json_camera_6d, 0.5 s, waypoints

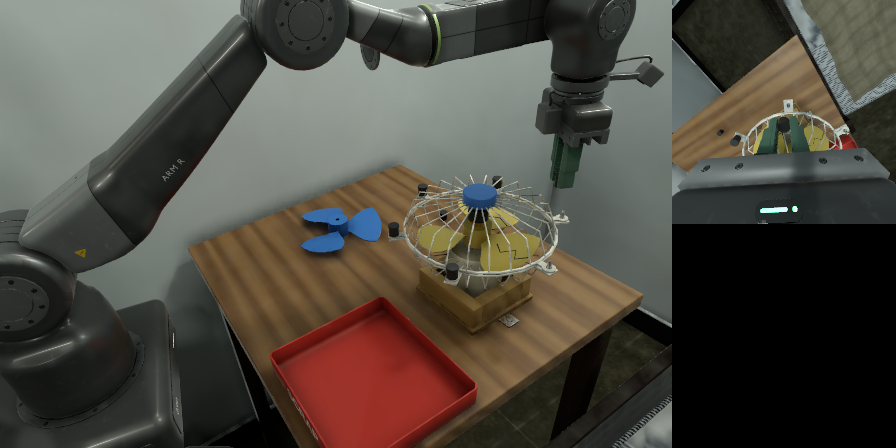R 340 -72 686, 11 83 55, 2 55 -84, 16. Camera 571, -11 -83 -55
{"arm": {"position": [0.340, -0.072, 0.686], "rotation": [0.993, -0.107, -0.042, 0.024, 0.549, -0.835], "gripper": 0.016}}

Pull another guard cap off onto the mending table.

{"arm": {"position": [0.260, -0.121, 0.780], "rotation": [0.985, -0.163, 0.054, 0.135, 0.536, -0.833], "gripper": 0.014}}
